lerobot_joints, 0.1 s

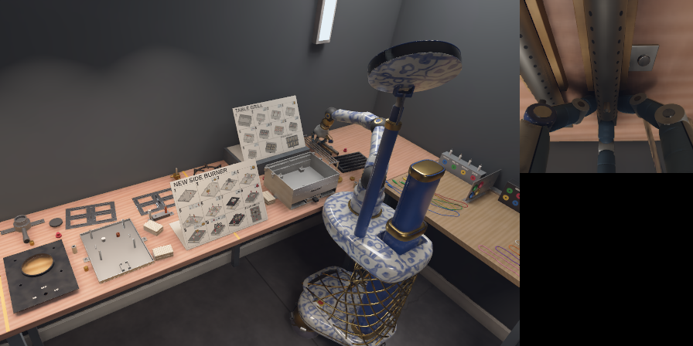R joints -126 -70 -113 72 -68 56 -47, 679 -209 19, 33 0 -94, 47 87 17, 21, tips 0 -18 146, 17 10 146, -16 9 146. Torso joints 511. Base. Camera -838 1275 1202, 67 -48 -57, -54 -84 8
{"j1.pos": -126.3, "j2.pos": -70.3, "j3.pos": -113.1, "j4.pos": 72.5, "j5.pos": -67.7, "j6.pos": 56.4, "j7.pos": -47.3, "grip.pos": 15, "thumb_x.pos": 0.0, "thumb_y.pos": -18.4, "thumb_z.pos": 146.2, "index_x.pos": 16.7, "index_y.pos": 10.3, "index_z.pos": 146.4, "middle_x.pos": -15.6, "middle_y.pos": 9.0, "middle_z.pos": 145.8, "t1.pos": 510.6, "forward.pos": 0.0, "left.pos": 0.0, "turn_left.pos": 0.0}

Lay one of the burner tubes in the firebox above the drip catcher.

{"j1.pos": -126.2, "j2.pos": -69.6, "j3.pos": -112.4, "j4.pos": 72.1, "j5.pos": -67.0, "j6.pos": 57.5, "j7.pos": -47.7, "grip.pos": 2, "thumb_x.pos": 0.0, "thumb_y.pos": -8.1, "thumb_z.pos": 140.8, "index_x.pos": 2.5, "index_y.pos": 1.6, "index_z.pos": 138.0, "middle_x.pos": -3.6, "middle_y.pos": 2.0, "middle_z.pos": 139.8, "t1.pos": 510.6, "forward.pos": -0.1, "left.pos": 0.0, "turn_left.pos": 0.0}
